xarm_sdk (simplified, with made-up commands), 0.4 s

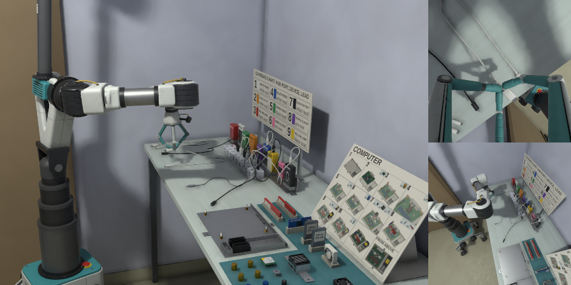R 524 -101 41, 4 -2 -100, -100 1 -4, 2, tips 0 -1 166, 11 6 168, -8 4 167. Base. Camera -624 -1906 796, 58 76 -31, 80 -60 1
arm.set_servo_cartesian([523.9, -101.3, 41.1, -177.8, -1.2, -90.4])
arm.set_gripper_position(12)
arm.move_thumb(0.0, -1.3, 166.5)
arm.move_index(10.9, 6.1, 167.8)
arm.move_middle(-8.4, 3.8, 166.7)
base.move(0.0, 0.0, 0.0)

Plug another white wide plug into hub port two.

arm.set_servo_cartesian([599.6, -124.7, 89.4, -161.7, -8.7, -95.1])
arm.set_gripper_position(0)
arm.move_thumb(0.0, 0.6, 165.2)
arm.move_index(5.3, 3.2, 164.6)
arm.move_middle(-5.3, 2.7, 165.5)
base.move(0.1, 0.1, 0.0)
